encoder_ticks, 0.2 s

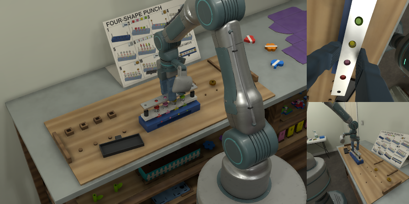R joints 10 21 116 0 48 -91, 471 -82 123, -9 1 -100, -98 16 9, 33. Torso joints 191. Base. Camera -482 761 1174, 60 -47 -65, -64 -77 -4
2166,2292,3365,2044,2594,1015,33,191,0,0,2048

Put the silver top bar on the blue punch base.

2170,2293,3367,2044,2590,1012,0,191,0,0,2048
